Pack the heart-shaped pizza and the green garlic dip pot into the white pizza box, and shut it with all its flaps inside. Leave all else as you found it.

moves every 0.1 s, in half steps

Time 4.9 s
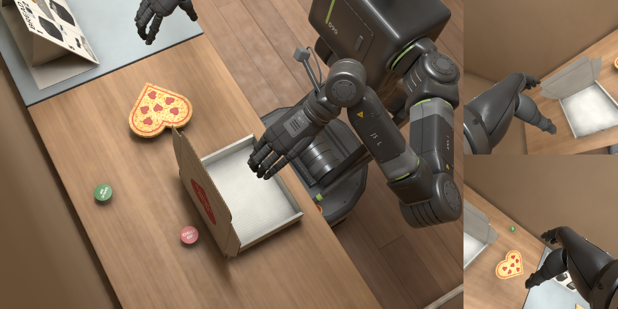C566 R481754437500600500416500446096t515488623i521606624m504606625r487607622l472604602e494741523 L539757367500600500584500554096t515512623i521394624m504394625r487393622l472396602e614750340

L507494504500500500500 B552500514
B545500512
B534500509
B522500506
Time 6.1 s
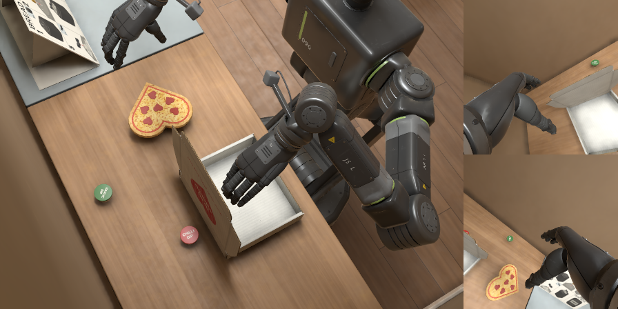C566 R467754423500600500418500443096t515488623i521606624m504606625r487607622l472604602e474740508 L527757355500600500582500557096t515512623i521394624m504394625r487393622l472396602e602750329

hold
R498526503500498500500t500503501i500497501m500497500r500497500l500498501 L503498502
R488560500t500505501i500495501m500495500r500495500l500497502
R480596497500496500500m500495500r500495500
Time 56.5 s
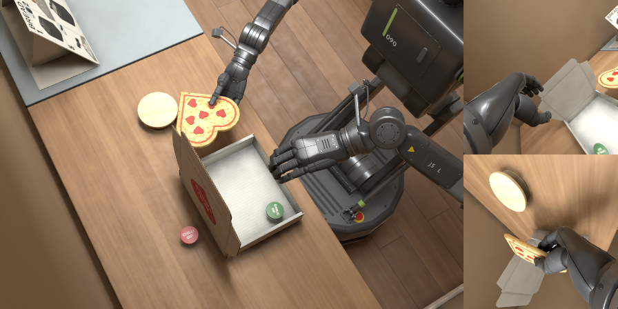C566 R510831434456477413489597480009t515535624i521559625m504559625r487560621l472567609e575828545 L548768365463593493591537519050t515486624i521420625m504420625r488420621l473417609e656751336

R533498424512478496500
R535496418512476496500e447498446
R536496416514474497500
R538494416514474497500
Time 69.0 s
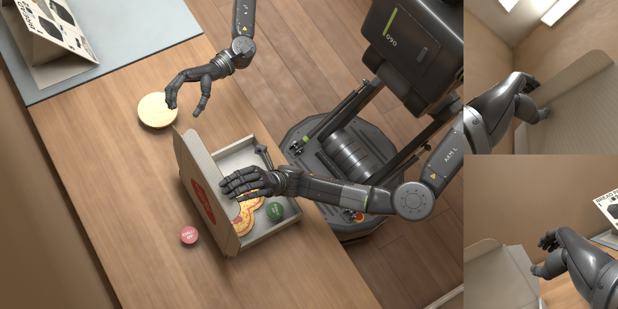C566 R492808419474528408408463515044t515517624i521576625m504577625r488578622l473579609e536795536 L516795359413491451493600496040t516474623i521417625m504422625r487416622l472415609e627800357

L512546503t501484497i500515499m500507499l500504501
L514544504502500497500t499511501i500507500m500502500r500507500l500506501
L512536503503500495500i500505500r500507500l500506500
Lm500503499r500507500
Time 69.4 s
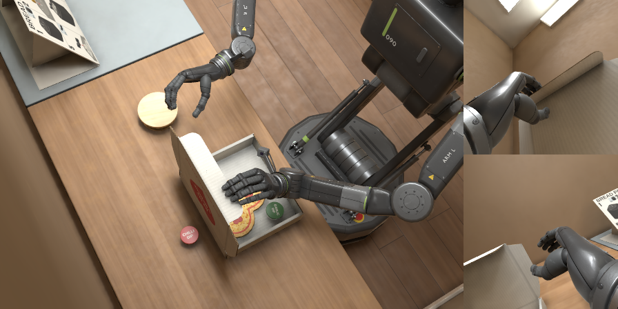C566 R492808419474528408408463515044t515517624i521576625m504577625r488578622l473579609e536795536 L518802360413493452494600497043t515479624i521421626m504421626r487421622l472421609e628804358

Lt500506501i500505500m500504499l500503500
Lm500504499
L503498499500500500500i500505499m500504499r500505499
Li500505499m500505499
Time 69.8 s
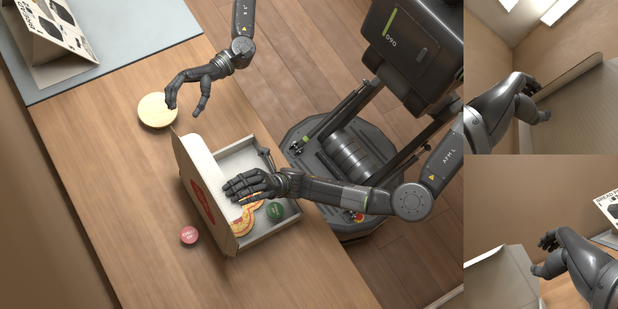C566 R492808419474528408408463515044t515517624i521576625m504577625r488578622l473579609e536795536 L518802360413493452494600496044t515483624i521423625m504423625r487423622l472423609e628804358

Ll500499500
Ll500498500
hold
L501504498r501503500
L502506497502498497500
Re503508499 L502510497r501502500
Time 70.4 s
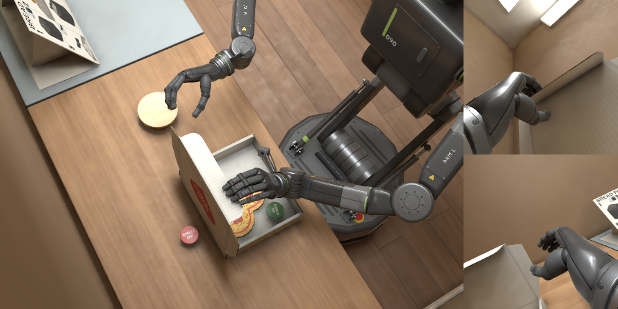C566 R492808419474528408408463515044t515517624i521576625m504577625r488578622l473579609e536795536 L518802360413493451494600496044t515483624i521424625m504423625r488424622l472421609e628804358

R501498498
Lm501503499r500502500
L502504497
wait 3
Lr500502500
R504498498
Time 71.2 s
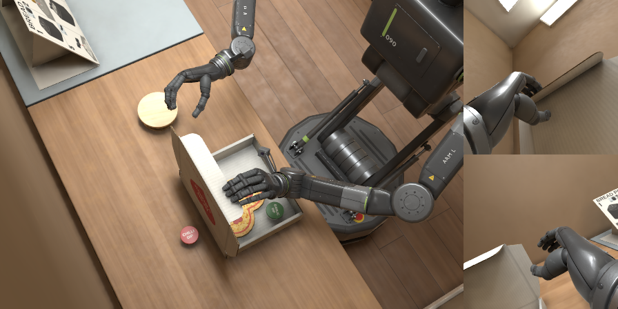C566 R492808419474528408408463515044t515517624i521576625m504577625r488578622l473579609e537796536 L518802360413493451494600497044t515483624i521423625m505423625r488424622l472421609e629804358

Lm500504500r500501499
Li500504500
hold
Lm499504499r500501500
Rt500499500i500501500m500501500r500501500l500501500 Lt500501500m499503499l500499500
Ri500502500m500502500l500502500 L499484494503498495500t500502500i500502500m500502499r500499500l500498500
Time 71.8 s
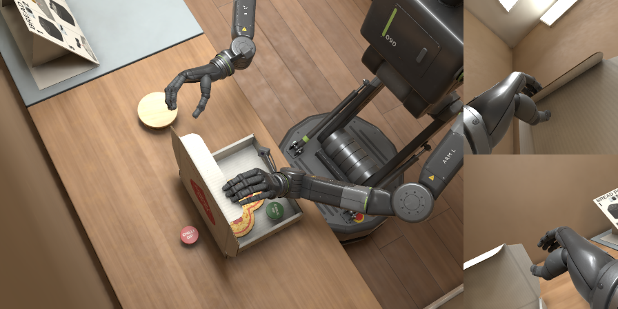C566 R492808419474528408408463515045t515517624i521577625m504577625r488578622l473579609e537796536 L518802360413493451494600497044t515483624i521423626m504423626r488423621l472421609e629804358

L494458491506496490500m500502499
Rt500499500 L500436496511496483500
L520430505514498478500m500501499r500499500
L546444512522504476500i500498500m500499500e550468453
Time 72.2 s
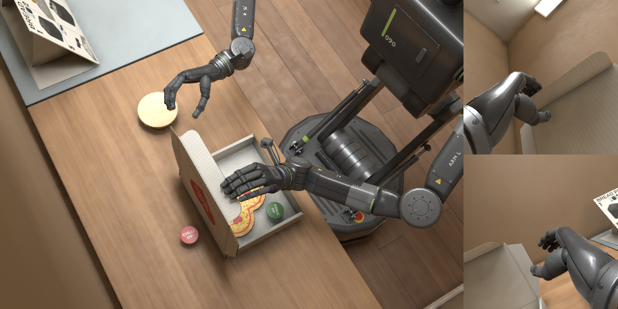C566 R492808419474528408408463515047t515516624i521578625m504578625r487578622l473581609e537796536 L518793360414506450505600503044t515484624i521425626m504425625r488422621l472419609e632800353

L564468514530510474500i500497500m500497501e563472452
L561496493538518481500
L544518464545524492500
L530528441551526501500
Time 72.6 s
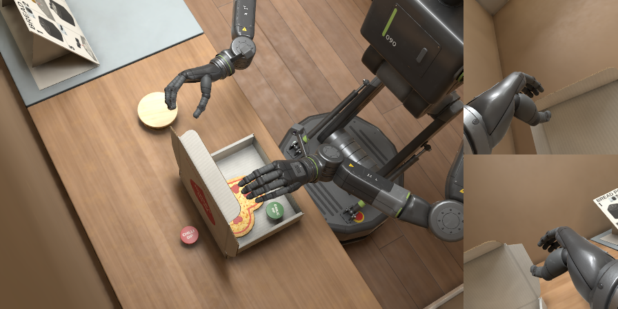C566 R492808419474528408408463515047t515516624i521578625m504578625r487578622l473581609e537796536 L529792359411528464519595526047t515484624i521422626m504422626r488421621l472419609e645796344

L527530434553524505500
L528530435554524503500e565490479
R503496499 L531530435554522503500e563488482
L531528435554518503500e558488486
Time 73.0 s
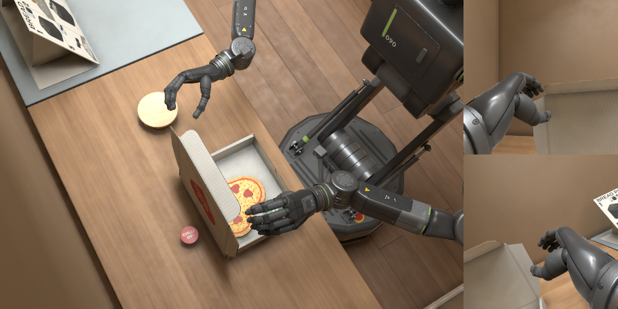C566 R492808419474528408408463515047t515516624i521578625m504578625r487578622l473581609e537796536 L534798347407535491524580555047t515484624i521422626m504422626r488421621l472419609e658795340

L533530436556516502500e555494492
R487498494500498500500e500506496 L530528436557516500500e552504497
R466498486501494498500e500514488 L530530436557514500500e549518505
R454498471502494497500e499524471 L516526432550512498500e529528511
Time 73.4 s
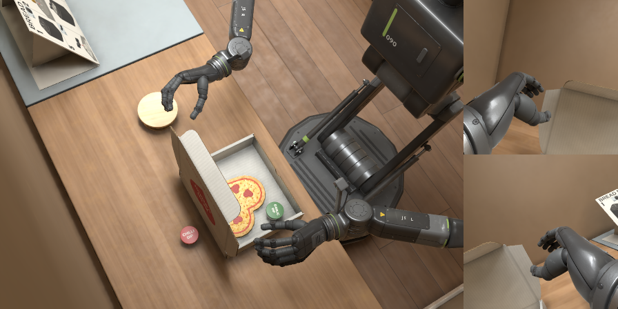C566 R489808417475528407408463513047t515516624i521578625m504578625r487578622l473581609e537797534 L539805335407533515532553578047t515484624i521422626m504422626r488421621l472419609e669796339

R455498458501494498500e499532457 L495522429542512498500e502528513
R467498451501496498500e501534449 L458514446527510498500e459528517
R478498456e500528451 L428506476513506498500e424526521
R495498452e496518450 L419498513e419520520
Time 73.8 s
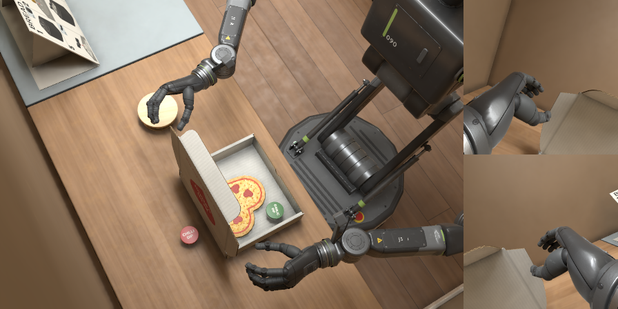C566 R482808408479530407407464510047t515516624i521578625m504578625r487578622l473581609e537803525 L533808325409530528538535586047t515484624i521422626m504422626r488421621l472419609e663802343

R509498444e494514445 L432496538e433512517
R519496443e496512446 L452498548e454506514
R523496451e499510452 L468496544e465504511
R522498462500502500500e500510462 L477498537499498502500e475504510
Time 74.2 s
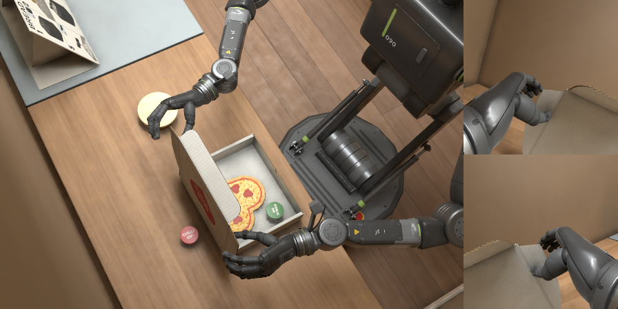C566 R484808397479530407407464510047t515516624i521578625m504578625r487578622l473581609e536806515 L521808333409530528538535585047t515484624i521422626m504422626r488421621l472419609e652803346

R520498468500504500500e502510466 L482496533e479504508
R520498472500508500500e502510466 L483498532500494500500e479506511
R521498473500510500500 L485498531500488500500e481510512
R523496474501520503500 L489498533500478500500e477516519
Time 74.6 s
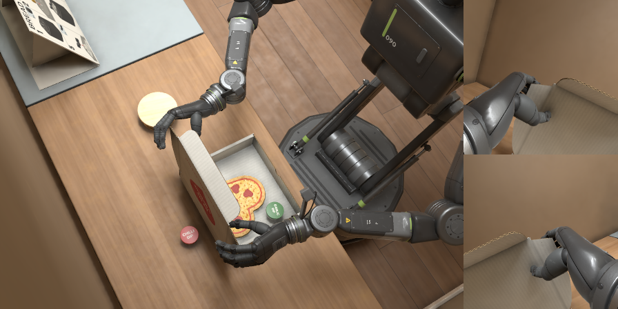C566 R487808391475530408408464514048t515515624i521578625m504578625r487578622l473581609e536808509 L518808339408530524534536587047t515484624i521422626m504422626r488421621l472419609e648805348

R524498480502530501500 L493498534498470499500
R529500480500540500500 L497500536498462499500
R529502480500546500500i500498500 L498502534500454500500
R529504476500544500500t503503500i499498500r500498500l500498500 L495504535500456500500i499504500
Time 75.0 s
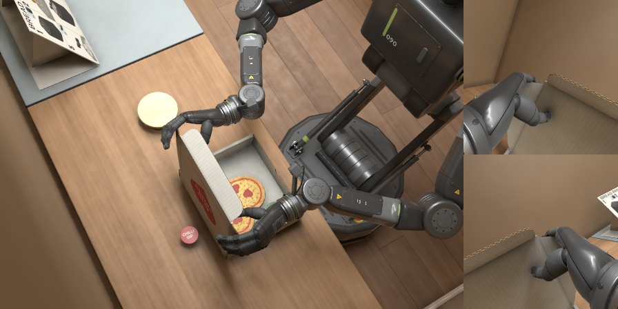C566 R490807389452530417414464536051t512515624i522582625m504580625r487578622l473581609e540813497 L517807342405530500511536593050t514485624i522418625m504421626r488421621l472419609e643809353

R530506467500536500500t503508500i499495500m500497500r500496500l500495500 L488506542500466500500e446524549
R527506467500522500500m500497500 L486506538500478500500t502497500i499502500r500503500l500503500
R518508476502510501500 L488508528t501492499i499505500m501503499l500504500
Ri500493500 Lt501490499i500507500r500503500l500503500
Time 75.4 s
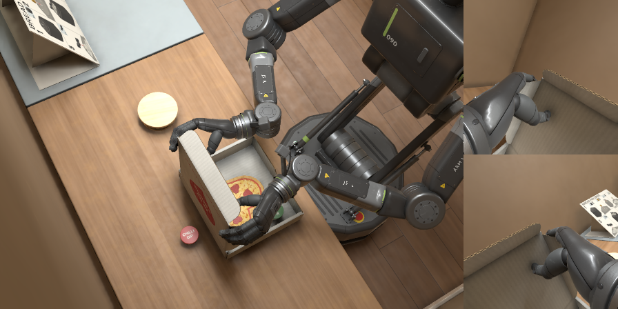C566 R493807386439530427422463551044t515521624i521584625m504577625r488575622l473576609e545816485 L517807346406530483495536593048t515482624i521415625m504422625r488424621l472422609e636812360

Rt501503499i500491500m500499500 Lt500503500i500507500m500499500r500498500l500498500
R505508492500500500500t500502499 Li500508501m500499501
L496506507500502500500t499502501i500503501m500501501r500501500l500502500
R497506512500490500500t501506499i500490500m500499500e487496532 L509506489500512500500t500496500i499502500m500507500r500505500l500505500
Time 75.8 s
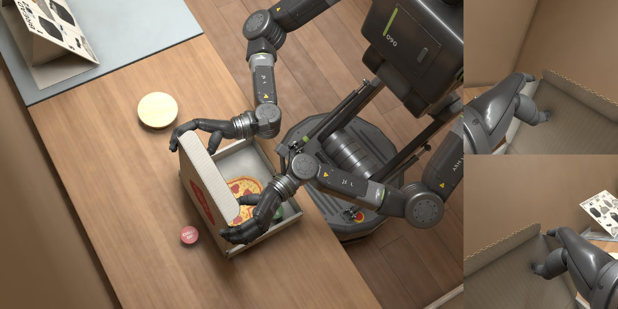C566 R493807386438530427422463551043t515522623i521584625m504576625r488575622l473576609e545816485 L517807346406530483495536593049t515483624i522415625m504422626r488423621l473421609e635812360

R486506538500478500500t501508499i500489500e473492577 L527508467500524500500i499501500m500506500
R484506568500474500500t501507499i500490500m500499500e471490611 L550506453500528500500t500496500i499501500m500506500r500504500l500505500
R490504584500476500500t500510498i499491499m500495499r500496500l500497500e480488619 L570502456500524500500t500497500m500505500r500504500l500505500
R502492584511478505500t500506499r500494500l500495500e480472615 L574490464491522492500t500497500r500504500
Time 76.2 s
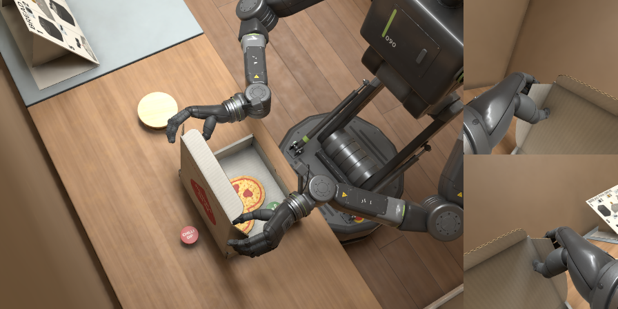C566 R491808397451531419415464538028t516530622i521572625m504574625r488574622l473575609e540814504 L525808339405531498510536593039t515477624i521416625m504430626r488429621l473428609e650810351

R510484572527478510500t500505499i500495499m500495499l500495500 L566484473478520479500t499500500i500501500m500501499r500500501l500499500
R504482547545480514500t499492503i500502501m500501501r500498500l500500499 L541480479465520466500t501489498i500508500m500503499r500499500l500498500
R495480523558480517500t499493502i500499501m500498501r500499500l500499500 L517482484458520457500t500498500i500504500m500501500r500502500l500501500
R489482507555482518500t499494502i500499501m500497501l500499500 L500482488459518460500i500508500e500414462
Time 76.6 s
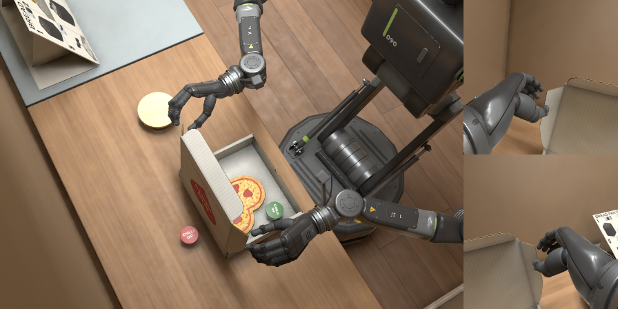C566 R492806407458549423415449514028t515528624i521570625m504571625r488569622l473572609e535803519 L534806335413550502531550581028t516470623i521421625m504433625r488430621l473428609e661798341

R493488503533488511500t501511497i500495499m500497499 L500488493475512475500i500510500r500502500e498444477
R499496502512496503500t500500501i500499500m500499500 Lt500492498i500505499m500502499e500478493
Rt500505499i500497500m500499500 Lt502478493i500509498m500506498
R503496502t499494502i500501501 Lt500502500i500503500m500499500
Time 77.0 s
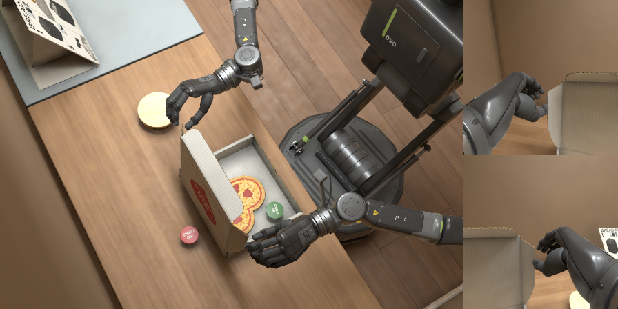C566 R491805407460558429417445502022t515530624i521566625m504568625r488568622l473570609e533798520 L534805334419559501541555573017t516464622i521429624m504435624r488432621l473430609e661790338

Li500502501
Rt500495501 Lt499510503i500497501m500497501
R502498501502500501500 L502496501497500498500t499506502i500501501m500499501
R498494503517494506500 L500492500486506489500
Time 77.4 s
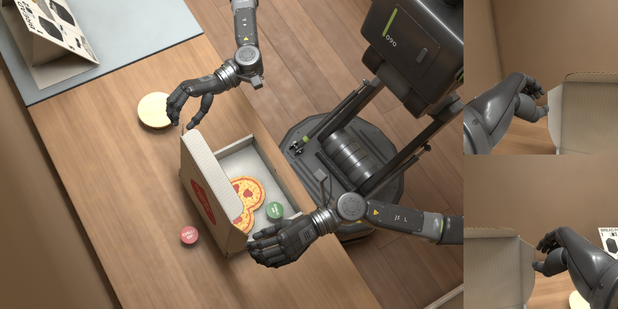C566 R491805408460559430417445501026t515526625i521567625m504567625r488568622l473570609e533798520 L534805334420559501541555573025t515472624i521430625m504433625r488432621l473430609e661790338

R495488504535488512500 L498488496473510476500
R490482505550484517500 L497484493461516464500
R491482504558482517500 L496482491455518458500
R484482499553484517500e477438488 L491484488459516463500e476418490
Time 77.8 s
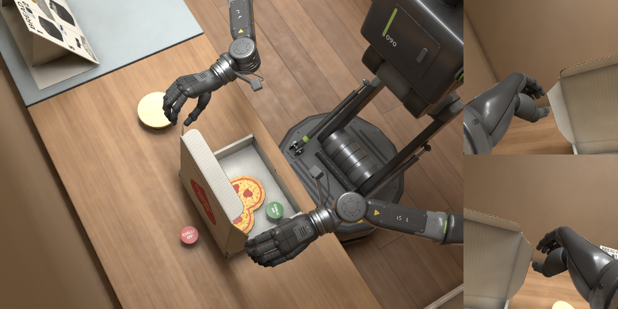C566 R489804409459574446423440476026t515526625i521567625m504567625r488568622l473570609e529789520 L534803332433574492559560554027t515474625i521433626m504433626r488432621l473430609e658779335

R479486492542486512500 L482488484470512469500e466432498
R468494480525492509500 L468492480481508481500e455458505
R461496471 L456494480e451480510
R475500468 L461500495
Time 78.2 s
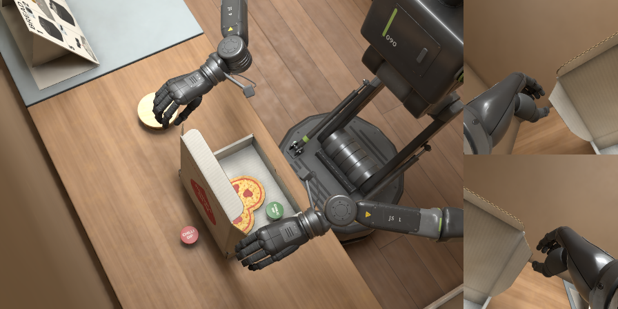C566 R483803406458581460429443459026t515526625i521567625m504567625r488568622l473570609e526782515 L528803328444581484571557541027t515474625i521433626m504433626r488432621l473430609e650769336

R497496470 L473496514
R523496474500500500500 L489496533
R534494479 L497496543
R540496480 L502496546
